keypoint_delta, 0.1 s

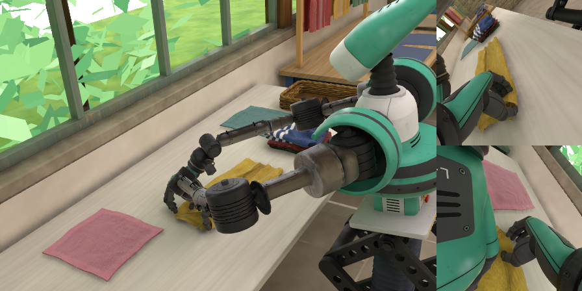R -168 861 1295, 0 100 0, -98 0 -19, 35, tips 15 22 124, 21 72 125, 4 72 125, -12 72 122, -28 74 109. L -71 862 1209, 0 100 1, -56 1 -83, 35, tips 15 -22 125, 21 -72 125, 4 -72 125, -13 -72 122, -28 -75 109. Base. Camera 880, -3 45 89, 100 7 0

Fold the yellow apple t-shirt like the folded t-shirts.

R500502500504501501495501499t501499500i500499500m500500500r500500500l500500500 L500501500497500496502501503t500499500i500501500m500500500r500500500l500501500
